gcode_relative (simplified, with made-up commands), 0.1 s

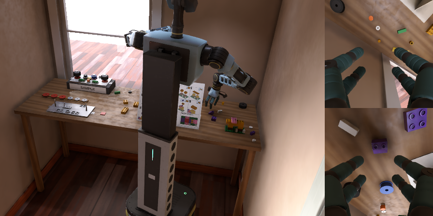R 423 -129 873, 2 15 -99, -99 13 0, 47, tips 18 -31 131, 19 32 131, -19 31 131, -19 -31 131. L 449 200 1123, 0 0 -100, -79 61 0, 47, tips 19 31 131, 19 -32 131, -19 -31 131, -19 31 131. Base. Camera -1383 -671 1904, 77 39 -50, 48 -88 5

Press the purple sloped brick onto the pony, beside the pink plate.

T1 G91 G1 X0.0 Y0.0 Z0.0 A0.0 B0.0 C0.0 S46.3
T2 G91 G1 X0.0 Y0.0 Z0.0 A0.0 B0.0 C0.0 S47.3
